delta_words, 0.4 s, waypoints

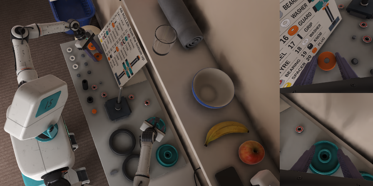R 293 1496 453, 34 79 51, 83 0 -55, 67. L -77 1503 891, 55 79 -28, -46 0 -89, 56. Base. Camera 1586, 12 91 39, 99 -13 0

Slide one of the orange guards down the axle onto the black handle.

R right 0 L right 38 up 115 near 101 cw 1 close 10 B500500500
